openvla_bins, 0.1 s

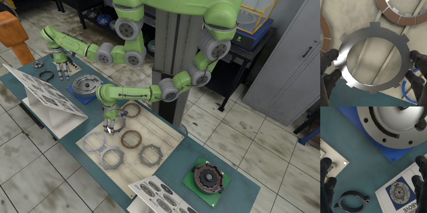R -604 -233 1173, -5 62 78, 13 78 -61, 126, tips 18 -74 147, 18 74 147, -18 74 147, -18 -74 147. L -258 93 1028, -5 62 78, -28 75 -61, 110, tips 19 63 148, 18 -62 147, -18 -62 147, -18 63 147. Base. Camera 917, 5 -62 -78

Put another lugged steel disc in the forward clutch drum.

128 128 128 128 128 128 255 128 128 128 128 128 128 128 128 128 128 128 128 145 131 115 128 130 131 192 128 128 128 128 128 128 128 128 128 128 128 128 128 128 128
